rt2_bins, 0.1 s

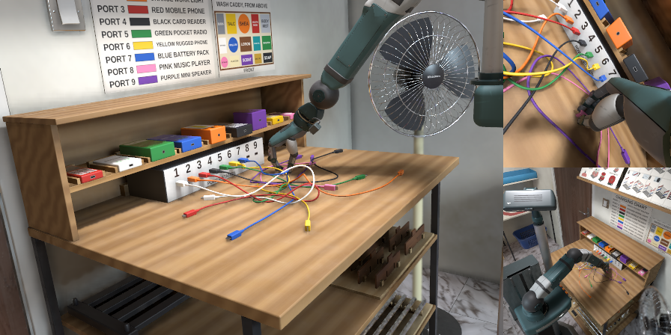R -40 689 797, 13 8 -99, -31 95 4, 5, tips 13 36 125, 24 56 126, 7 57 125. Base. Camera -1024 7 1117, 75 61 -25, 61 -79 -8

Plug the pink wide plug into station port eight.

0 128 128 129 125 142 108 255 128 128 128 128 128 128 128 128 128 128 128 128
